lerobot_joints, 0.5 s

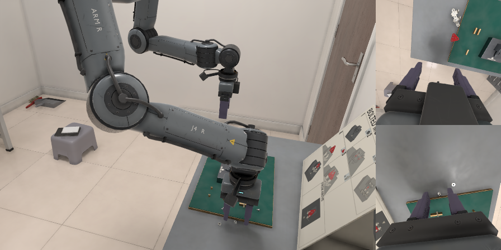R joints 19 27 -43 70 -58 -51 4, 404 -225 34, 0 0 -100, -100 6 0, 44. L joints -18 7 -17 112 18 -93 0, 313 187 147, 0 0 -100, 0 -100 0, 80. Torso joints 654. Base. Camera 380 -804 629, -18 85 -49, 97 22 3
{"right_j1.pos": 19.2, "right_j2.pos": 27.2, "right_j3.pos": -42.9, "right_j4.pos": 70.4, "right_j5.pos": -58.4, "right_j6.pos": -50.8, "right_j7.pos": 4.0, "right_grip.pos": 47, "left_j1.pos": -17.8, "left_j2.pos": 6.9, "left_j3.pos": -17.3, "left_j4.pos": 112.3, "left_j5.pos": 18.5, "left_j6.pos": -93.4, "left_j7.pos": 0.1, "left_grip.pos": 85, "t1.pos": 654.1, "forward.pos": 0.0, "left.pos": 0.0, "turn_left.pos": 0.0}

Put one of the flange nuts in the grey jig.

{"right_j1.pos": 19.6, "right_j2.pos": 26.3, "right_j3.pos": -45.1, "right_j4.pos": 66.0, "right_j5.pos": -53.2, "right_j6.pos": -48.2, "right_j7.pos": -0.2, "right_grip.pos": 17, "left_j1.pos": -17.8, "left_j2.pos": 6.9, "left_j3.pos": -17.3, "left_j4.pos": 112.3, "left_j5.pos": 18.5, "left_j6.pos": -93.5, "left_j7.pos": 0.1, "left_grip.pos": 85, "t1.pos": 654.0, "forward.pos": 0.0, "left.pos": 0.0, "turn_left.pos": 0.0}
